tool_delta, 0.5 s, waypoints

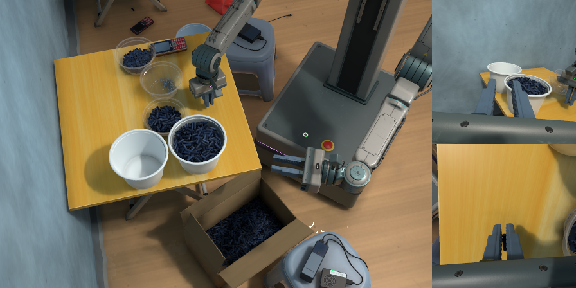R -42 1435 1039, 1 100 -3, -89 0 -46, 6. L 146 1258 705, -98 0 21, 21 0 98, 22. Camera 1480, -1 85 52, 100 1 0

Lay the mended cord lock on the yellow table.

R493498532500497499494 L500500500
